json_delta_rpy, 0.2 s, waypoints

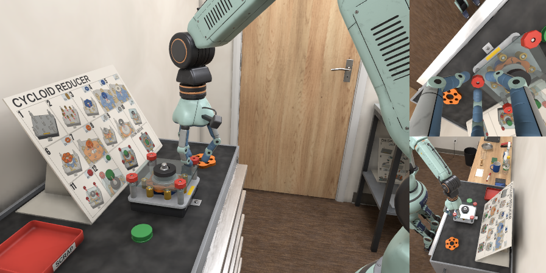R 412 -226 1053, -1 0 -100, 95 30 0, 34, tips 0 -25 147, 21 12 146, -22 13 147. Base. Camera 222 431 1380, 22 -90 -37, -97 -24 0

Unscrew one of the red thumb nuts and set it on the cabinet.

{"arm": {"position": {"x": -0.1, "y": 0.1, "z": 0.8}, "rotation": {"roll": -0.2, "pitch": 0.0, "yaw": -48.7}, "thumb": {"thumb_x": 0.0, "thumb_y": 1.0, "thumb_z": -0.6}, "index": {"index_x": 0.5, "index_y": 0.0, "index_z": -0.1}, "middle": {"middle_x": -0.3, "middle_y": 0.1, "middle_z": 0.1}}, "base": {"forward": 0.1, "left": -0.1, "turn_left": 0.0}}
